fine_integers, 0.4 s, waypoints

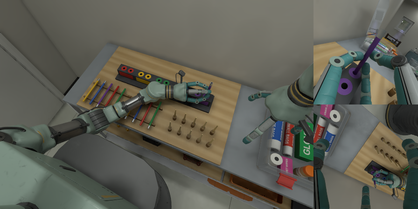R 460 -349 1092, 0 0 -100, -13 99 0, 142, tips 0 -82 147, 71 41 147, -71 41 147. L 608 -165 914, 41 -91 3, -47 -18 86, 16, tips 0 17 147, 12 -7 147, -15 -9 146. Base. Camera 161 -168 1565, 40 24 -89, 45 -89 -4
45994,-34859,109193,-2007,31347,32,14210,0,-8184,14667,7070,4081,14674,-7070,4080,14674,60788,-16453,91399,15878,-800,7533,1577,0,1693,14671,1156,-661,14677,-1511,-865,14595,0,0,0

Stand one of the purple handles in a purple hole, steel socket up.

46009,-34823,109193,-2025,31412,77,14210,0,-8180,14669,7068,4080,14675,-7068,4079,14675,60812,-16520,91678,15920,-826,7554,1502,0,1540,14634,1161,-713,14678,-1511,-815,14645,-50,6,0
